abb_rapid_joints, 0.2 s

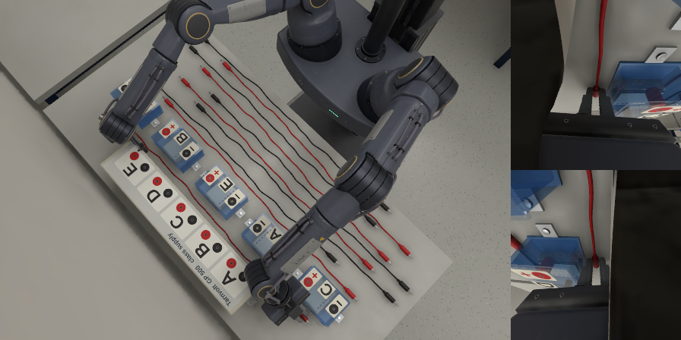R joints 9 74 9 41 -60 81 -78, 639 -360 18, -14 -50 -86, 99 0 -16, 12. L joints 5 73 -6 45 -55 72 -75, 639 390 17, -8 60 -79, -99 0 11, 12. Torso joints 510. Base. Camera 690 268 1131, -20 -21 -96, -73 68 0
T_ROB_R: MoveAbsJ [8.7,73.7,8.7,40.6,-60.3,80.6,-77.8], vmax, fine, tool0;
T_ROB_R: g_MoveTo 12.2;
T_ROB_L: MoveAbsJ [4.7,72.6,-6.2,45.1,-55.1,72.3,-75.0], vmax, fine, tool0;
T_ROB_L: g_MoveTo 11.6;
Set_torso [509.8];
Set_base [0.0,0.0,0.0];

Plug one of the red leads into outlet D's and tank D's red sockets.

T_ROB_R: MoveAbsJ [8.7,73.7,8.7,40.6,-60.3,80.6,-77.9], vmax, fine, tool0;
T_ROB_R: g_MoveTo 0.0;
T_ROB_L: MoveAbsJ [4.7,72.6,-6.2,45.1,-55.1,72.4,-75.0], vmax, fine, tool0;
T_ROB_L: g_MoveTo 0.0;
Set_base [0.0,0.2,0.0];
